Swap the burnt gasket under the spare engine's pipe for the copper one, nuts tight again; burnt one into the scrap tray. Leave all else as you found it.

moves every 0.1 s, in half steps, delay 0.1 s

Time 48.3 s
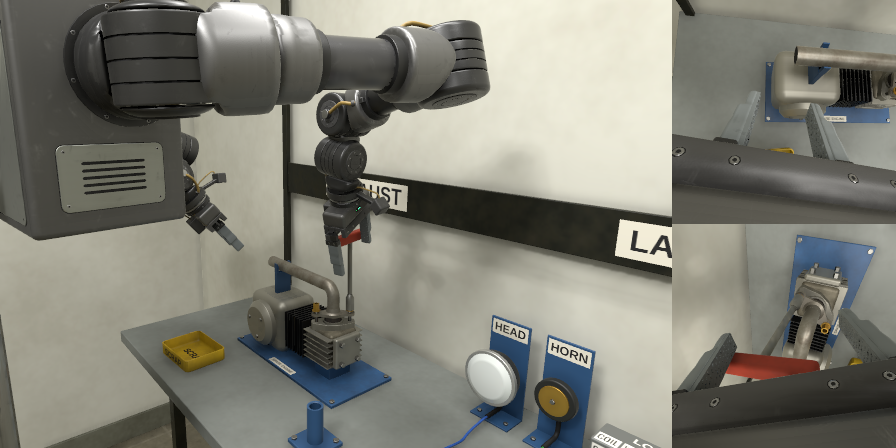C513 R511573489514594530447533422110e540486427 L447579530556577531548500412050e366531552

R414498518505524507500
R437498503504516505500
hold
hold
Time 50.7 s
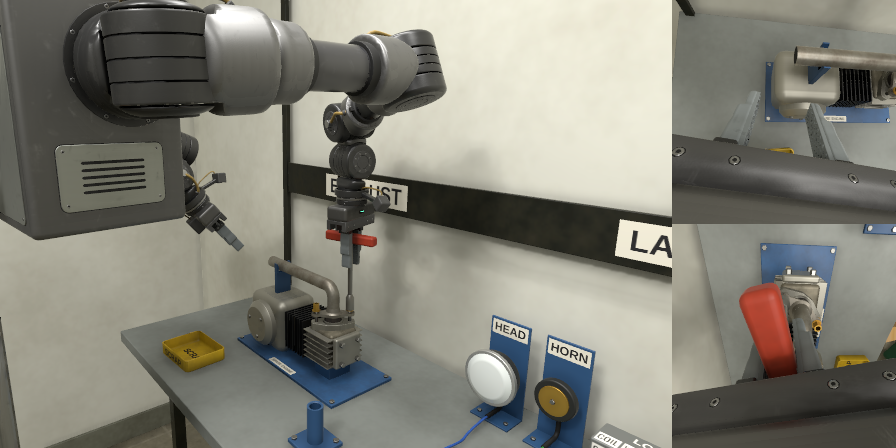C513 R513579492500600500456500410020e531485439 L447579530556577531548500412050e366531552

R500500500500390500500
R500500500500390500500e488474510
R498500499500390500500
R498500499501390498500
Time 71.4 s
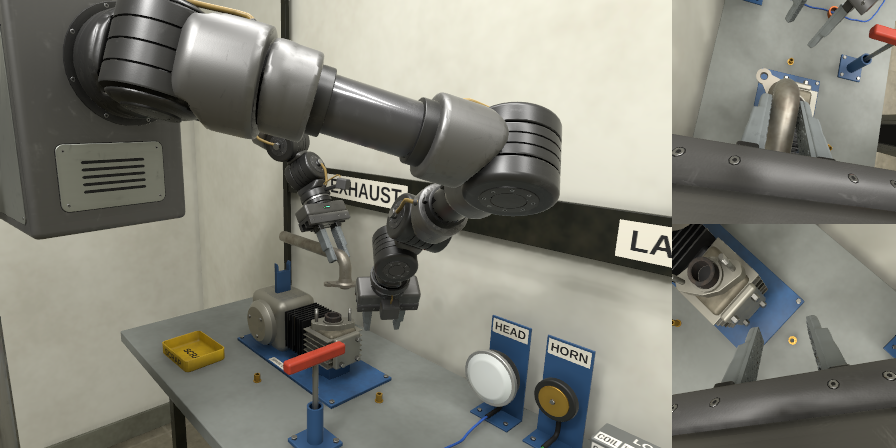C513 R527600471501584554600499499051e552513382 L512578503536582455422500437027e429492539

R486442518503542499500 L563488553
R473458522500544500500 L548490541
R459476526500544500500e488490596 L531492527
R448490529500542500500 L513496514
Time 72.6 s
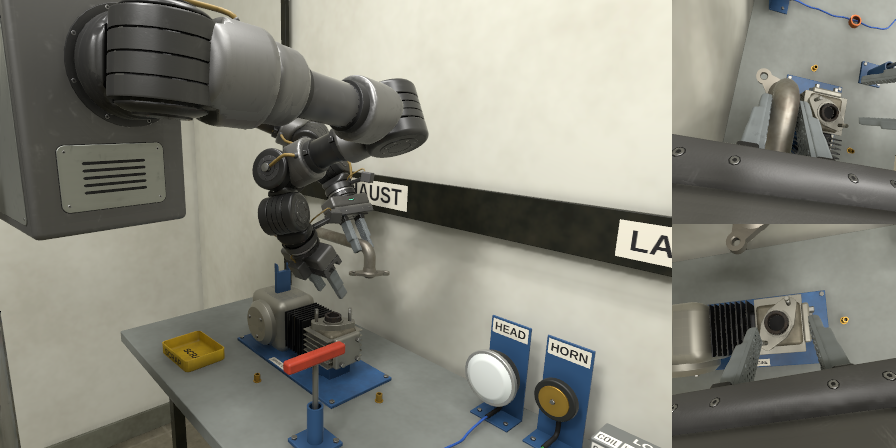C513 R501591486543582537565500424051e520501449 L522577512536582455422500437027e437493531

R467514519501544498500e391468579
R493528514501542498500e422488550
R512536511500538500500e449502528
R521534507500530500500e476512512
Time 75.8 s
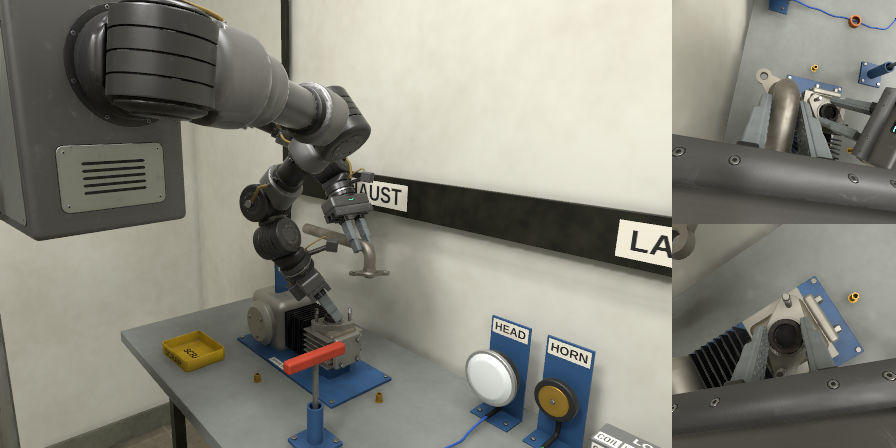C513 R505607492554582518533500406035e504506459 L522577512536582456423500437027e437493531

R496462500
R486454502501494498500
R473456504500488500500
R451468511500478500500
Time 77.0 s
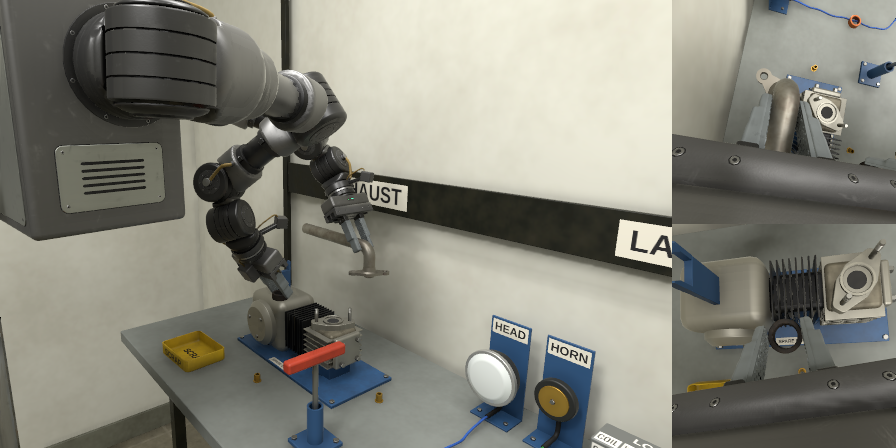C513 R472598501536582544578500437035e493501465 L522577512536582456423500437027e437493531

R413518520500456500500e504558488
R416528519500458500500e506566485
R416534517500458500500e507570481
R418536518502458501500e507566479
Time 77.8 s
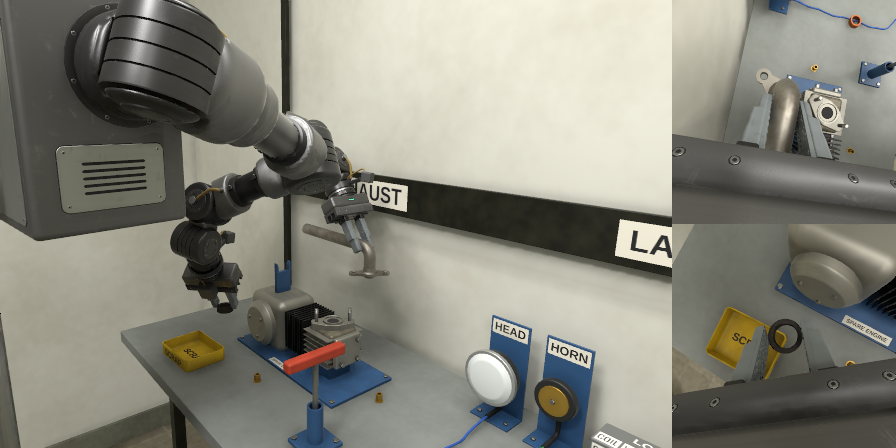C513 R439610508507582557599499489035e492524458 L522577512536582456423500437027e437493531

R421540513501458503500e490540485
R436546510502458501500e491542482
R454550505502460501500e500542478
R476546503500468500500e504536479
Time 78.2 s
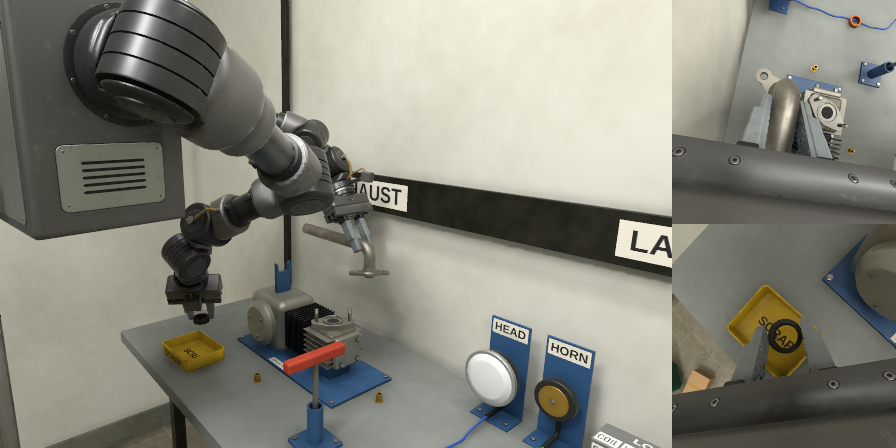C513 R426618510491582557599499517035e490533455 L522577512536582456423500437027e437493531

R491536500499480502500e506524485
R498520499499490502500e505512491
R499508497
hold
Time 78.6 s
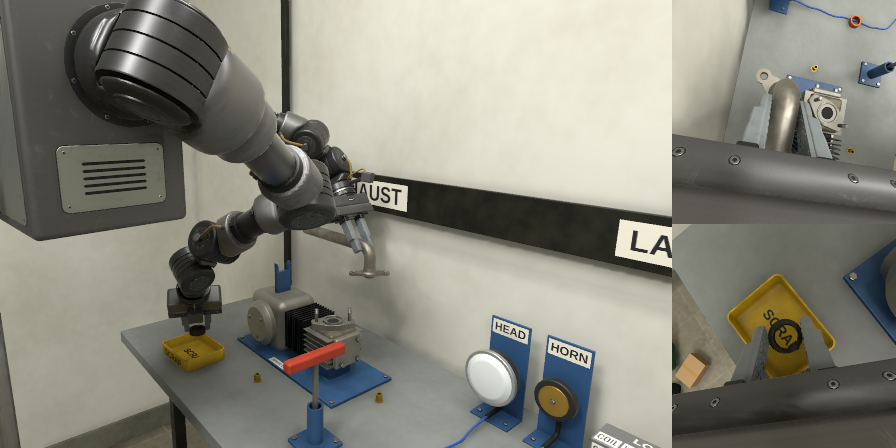C513 R425623510485582555597500526035e491536453 L522577512536582456423500437027e437493531

hold
hold
R500508500
R500522500e496524487
R498542499e492548471
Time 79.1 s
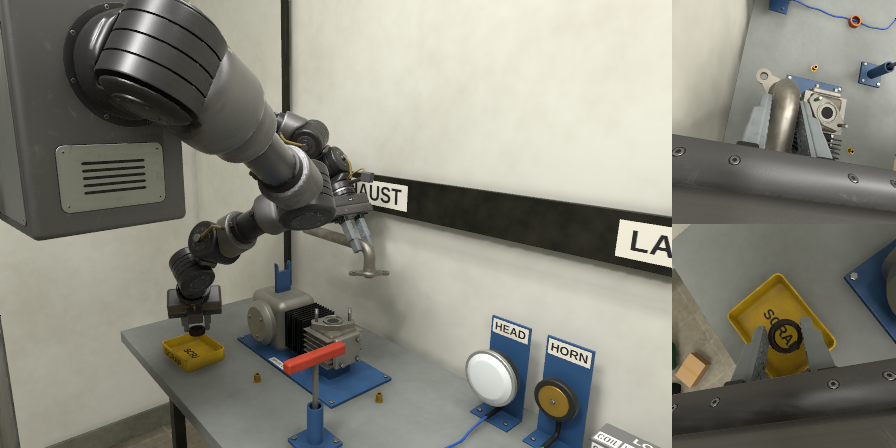C513 R425624510485582555597500526035e491537452 L522577512536582456423500437027e437493531

R498554499e489562460
R501558498e485560460
R501550498503500499500e485550465
R501536498e489536474
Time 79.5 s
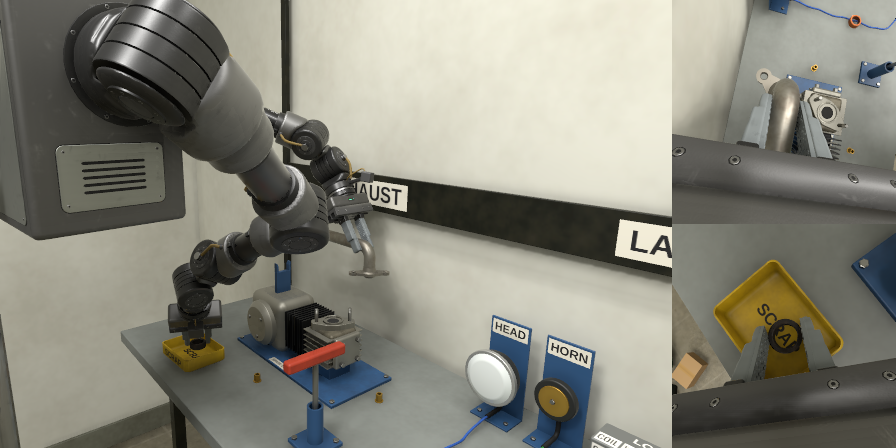C513 R425634510485582555597500526035e488548445 L522577512536582456423500437027e437493531

R501522498500500500511e493524483
R500510500500500500500
R500502500
hold
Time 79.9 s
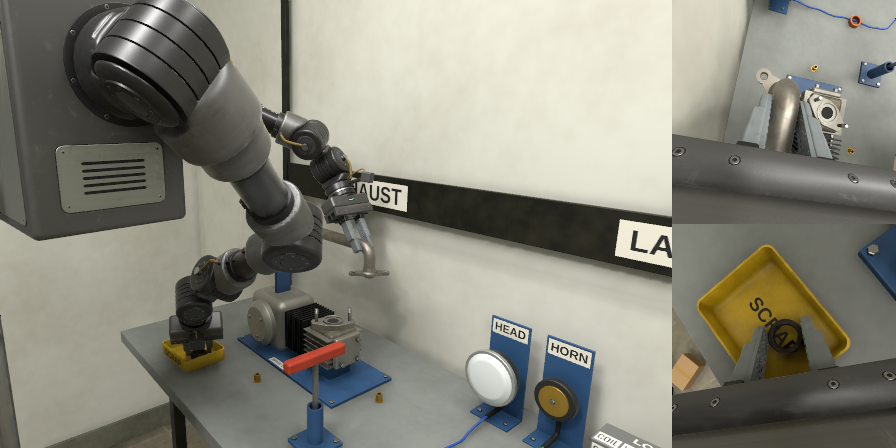C513 R425639510485582556597500526046e487552443 L522577512536582456423500437027e437493531

hold
hold
R498486499
R499472497
R505448496
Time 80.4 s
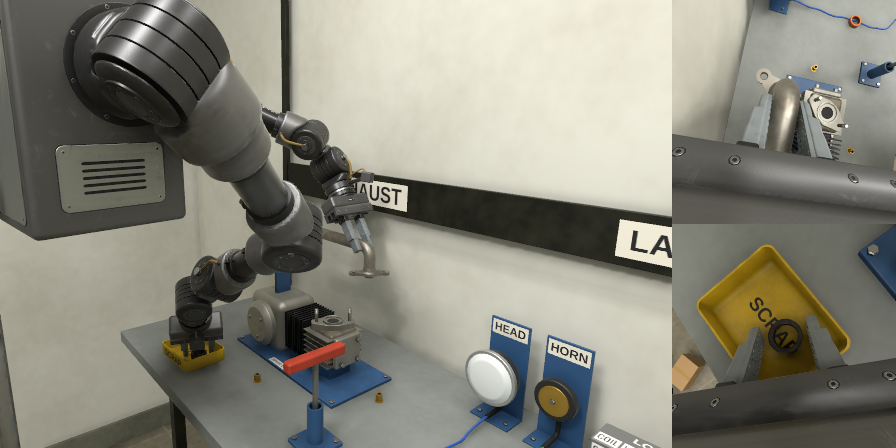C513 R425637510485582556597500526046e488551443 L522577512536582456423500437027e437493531

R515432490500502500500
R536428478500508500500
R558436463500514500500
R581446450500520500500
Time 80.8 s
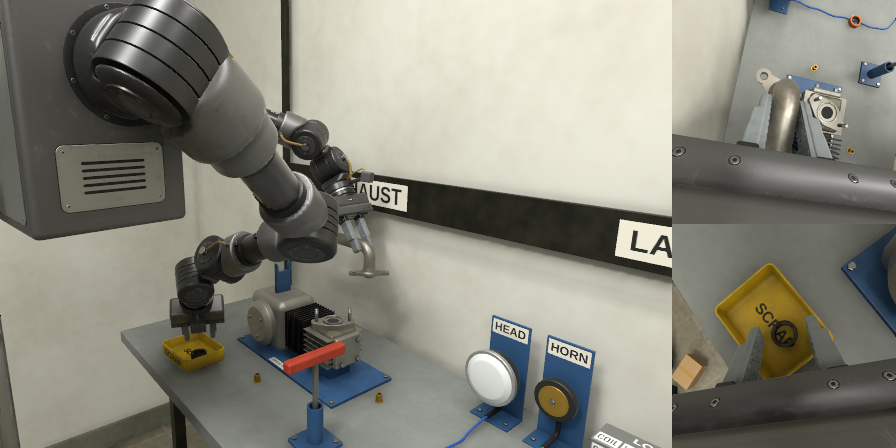C513 R429625507487582556597500523046e499546442 L522577512536582456423500437027e437493531

R590452441500520500503
R596456437498522499500
R596456437498522499500
R595456439500522500500
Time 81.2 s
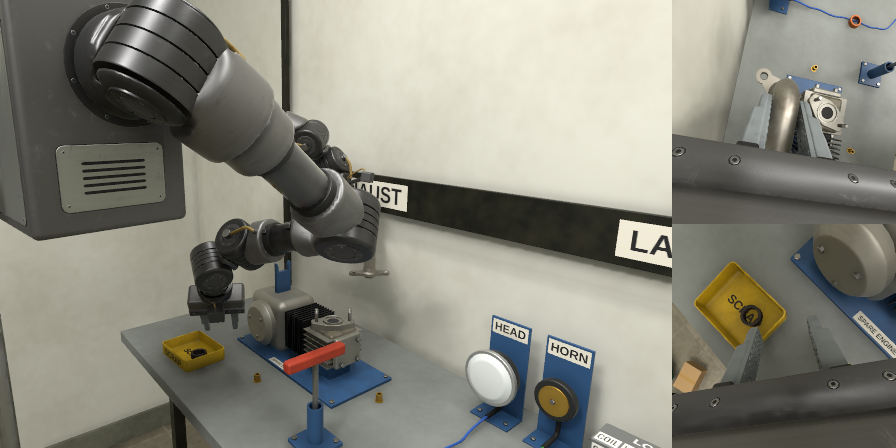C513 R447615497495582557600500510049e515544431 L522577512536582456423500437027e437493531

R597454440500522500500
R595454439500522500500
R595456439498524499500
R599456436498524499500
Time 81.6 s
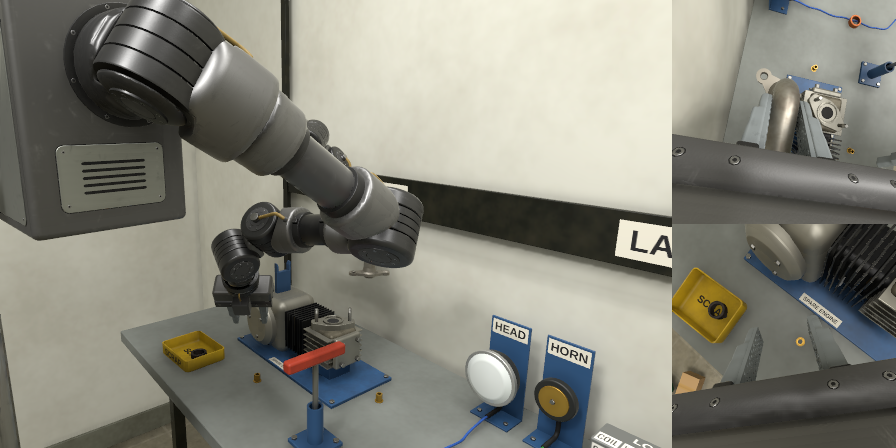C513 R465606485503581558600500495049e527542419 L522577512536582456423500437027e437493531

R598456438500524500503e553460455
R596456437500522500500
R597456436498522499500
R599456436498522499500e556418466
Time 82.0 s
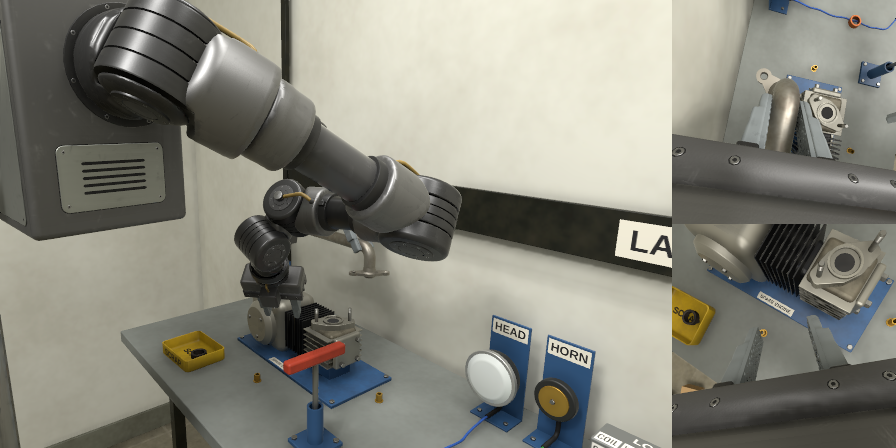C513 R483597474511581557598500481052e538533410 L522577512536582456423500437027e437493531

R599458436498524499500e560400468
R594464432497524501500e557406446
R589472425497524501500e548440417
R582486417500522500500e536474379
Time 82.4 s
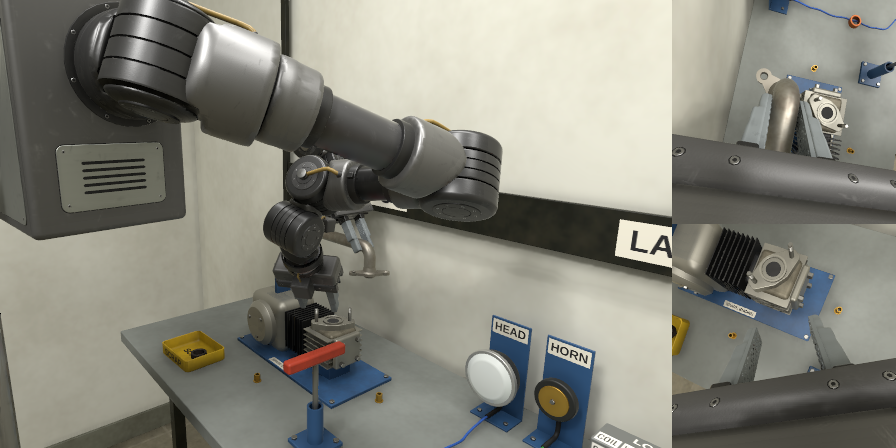C513 R502589461519582554594500466052e548517399 L522577512536582455423500437027e437493531

R576500407500522500500e523500347
R572510400500522500500
R570512401500522500500
R564518403500522500500
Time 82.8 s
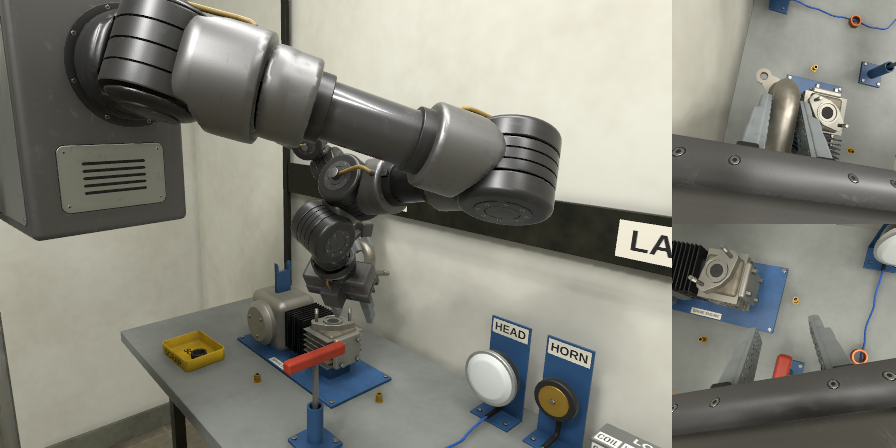C513 R517589444527582551588500453052e550519367 L522577512536582456423500437027e437493531

R558526406500522500500
R540548419501520498500
R525572430501520498500
R515592438501522498500
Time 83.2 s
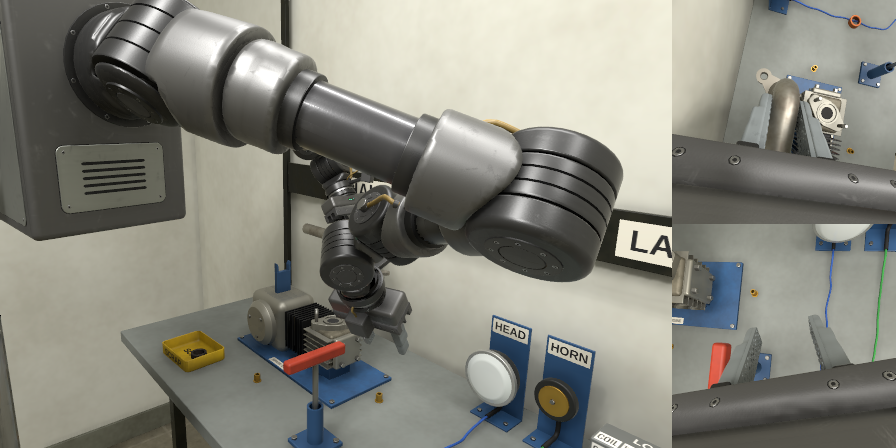C513 R527596427534582546581500441052e541523337 L522577512536582456423500437027e437493531

R510598442501522498500
R506602445501522498500
R507600452501520498500
R510592472503518499500
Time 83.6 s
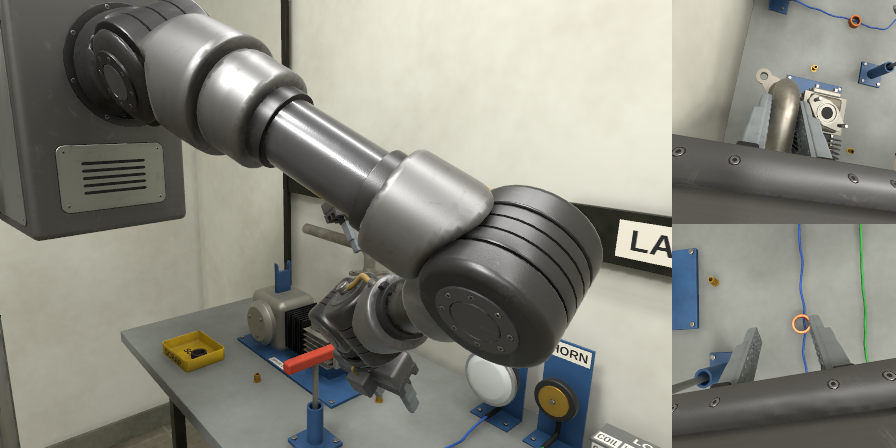C513 R529615416541582540571500430052e531534330 L522577512536582456423500437027e437493531

R514576494502516501500
R517556507500512500500
R515534510500508500500
R505516507
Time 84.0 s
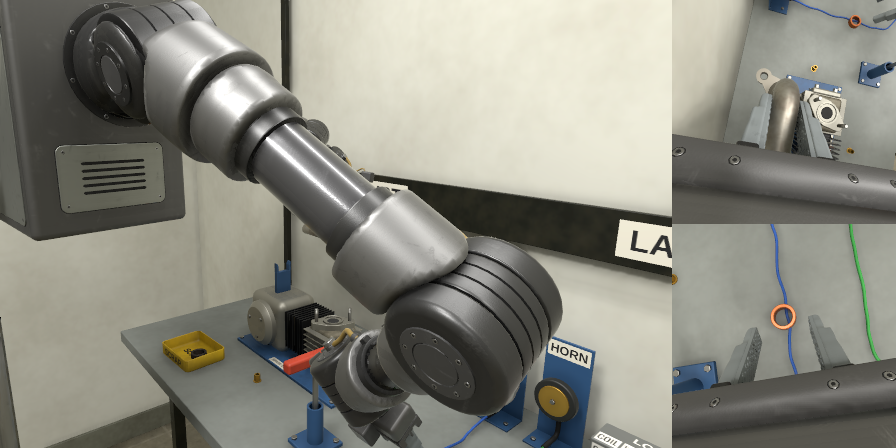C513 R533629414544582537564500423052e528541333 L522577512536582456423500437027e437493531

R501504503
hold
hold
hold
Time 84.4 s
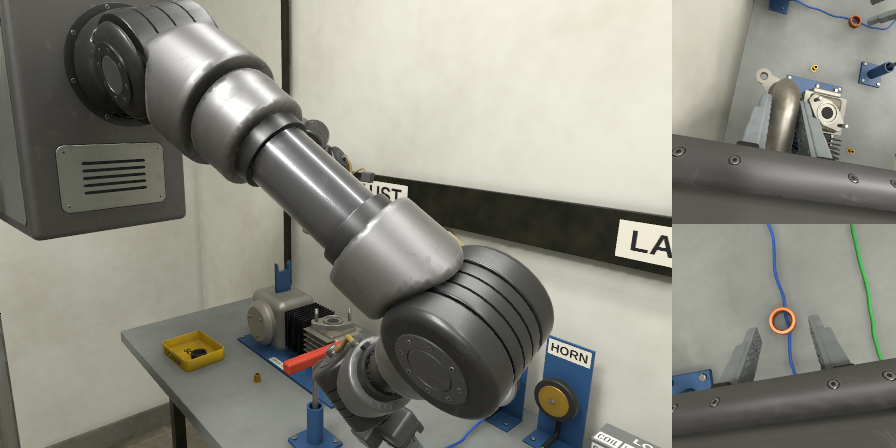C513 R533630414545582536563500423052e528541334 L522577512536582456423500437027e437493531

R501504503
R503510506
R508520511
R512528515
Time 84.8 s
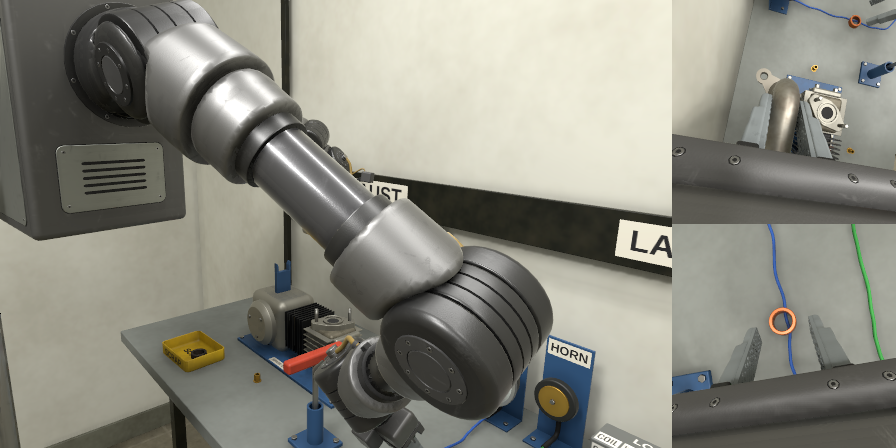C513 R534631415545582536563500422052e528542335 L522577512536582456423500437027e437493531

R514534516
R514532516
R509526514
R507516508
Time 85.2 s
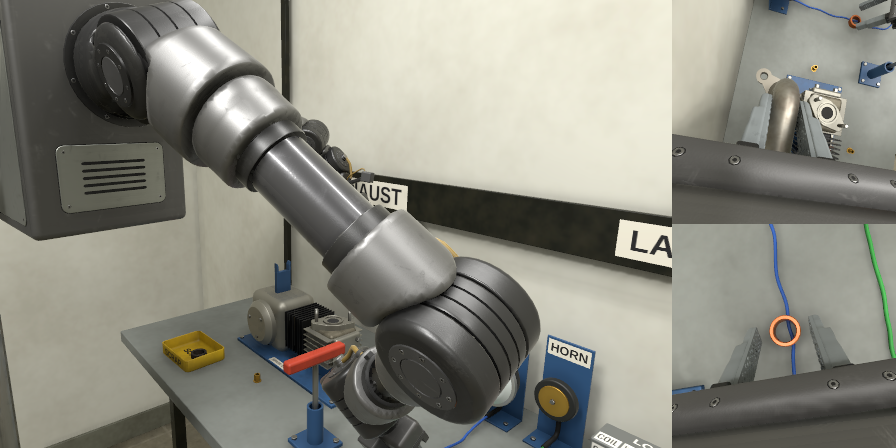C513 R536638418545582537563500423052e527546339 L522577512536582456423500437027e437493531

R503508504
hold
hold
hold
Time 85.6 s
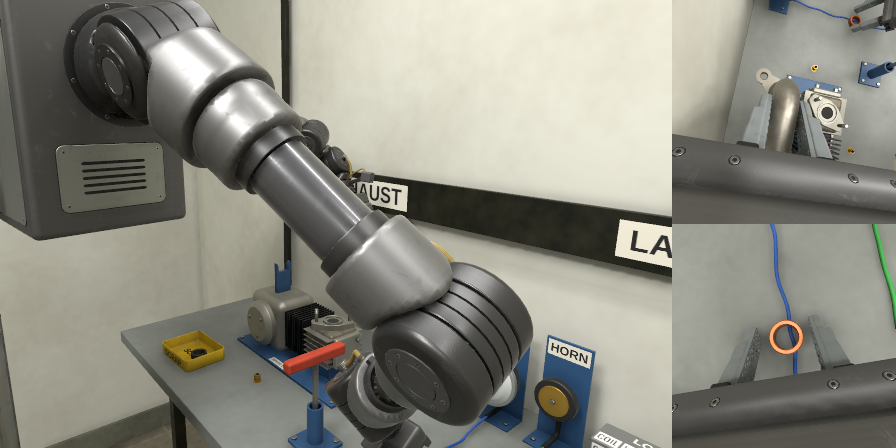C513 R537639419544582536563500423052e527547340 L522577512536582456423500437027e437493531

R498498499500500500460
R498500499500500500460
R498500499500500500460
hold
R500498500500500500464
hold
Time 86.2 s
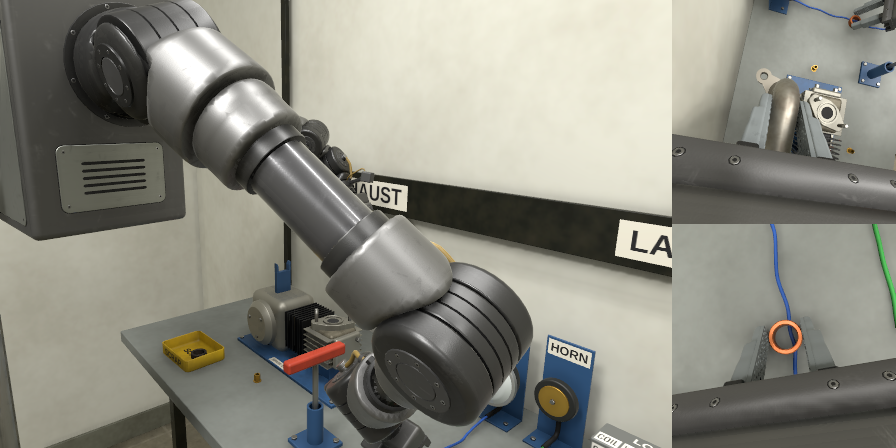C513 R537639419544582536563500423035e527547340 L522577512536582456423500437027e437493531

R500496500
R500494500
R500486500
R500474500
R498462499
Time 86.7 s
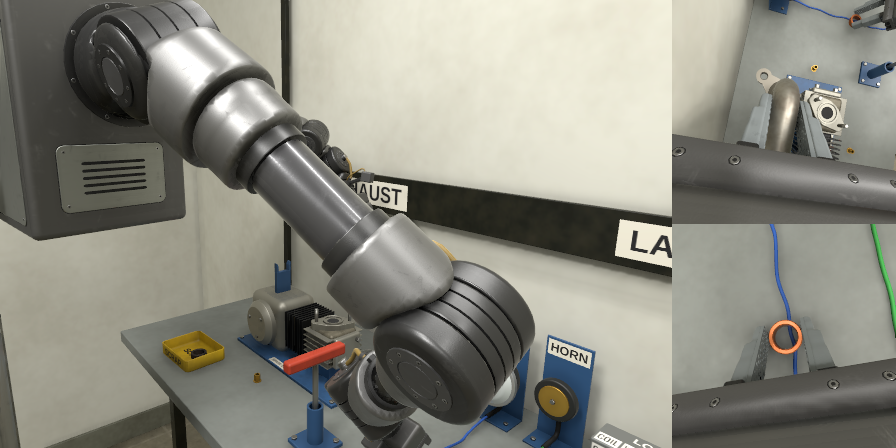C513 R537638419544582536563500423035e528545339 L522577512536582456423500437027e437493531

R498454499
R498458499
R499466502
R498482499
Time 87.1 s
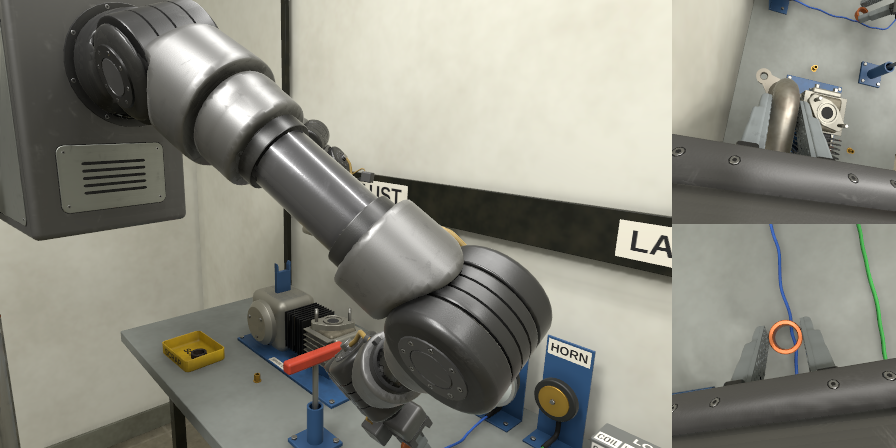C513 R537630419544582537563500423035e530541336 L522577512536582456423500437027e437493531

R500492500
hold
hold
hold
R499486506500502500500e508494506
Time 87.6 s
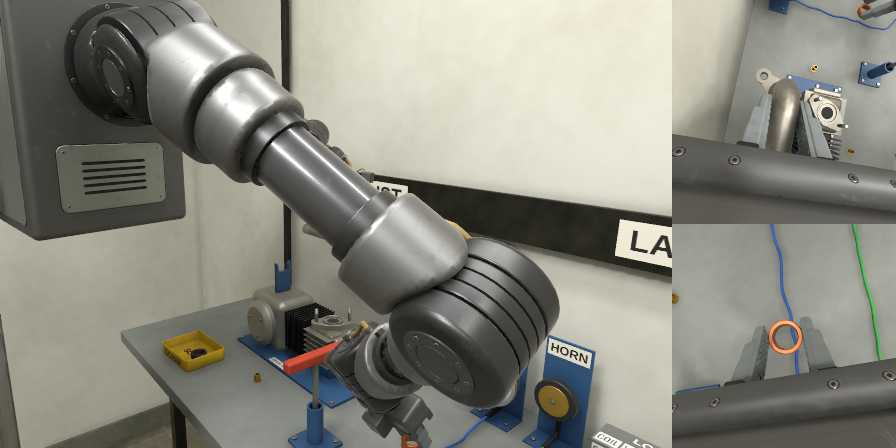C513 R537628419544582536563500423035e530541336 L522577512536582456423500437027e437493531

R500468513500504500500
R502440526500506500500
R501422532500508500500
R503422533500508500500
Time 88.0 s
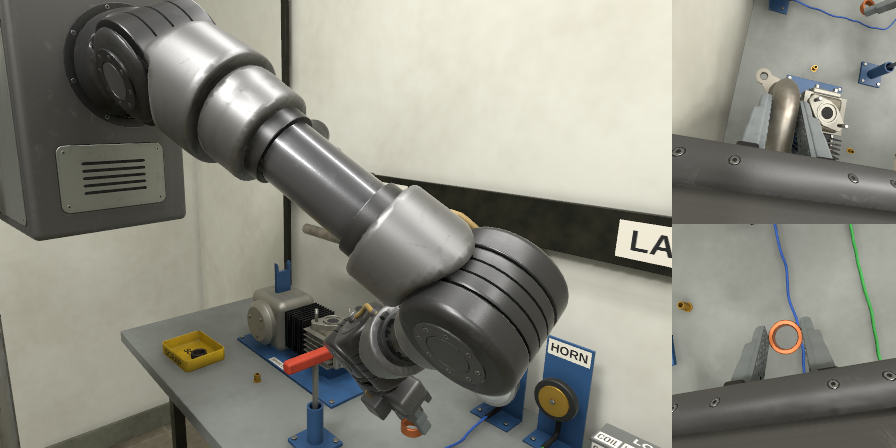C513 R537618423546582535560500420035e533538338 L522577512536582456423500437027e437493531

R501436528e525480529
R500448525499504502500e532480546
R501450523500506500500e536484561
R499460520e530490572
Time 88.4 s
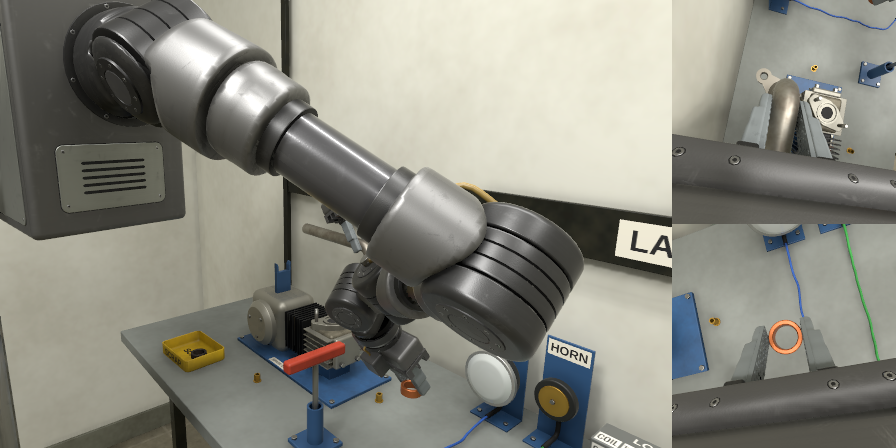C513 R538607429547582534558501418035e539534345 L522577512536582456423500437027e437493531

R495470518497504501500e527502577
R496478516497504501500e523502582
R495478518e524492592
R494480520500504500500e533472601
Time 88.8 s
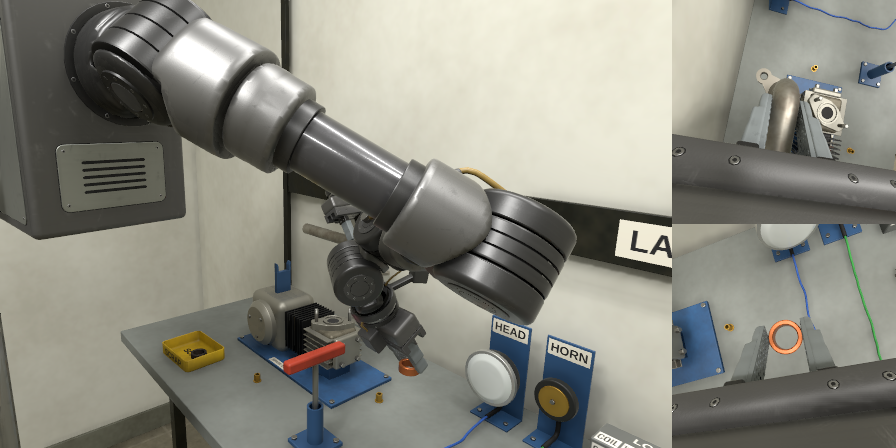C513 R537601432548582533556501417035e543533360 L522577512536582456423500437027e437493531

R491480522e543436620
R490480524497504501500e548402645
R488478528497506501500e534378676
R487476534496506500500e511384682
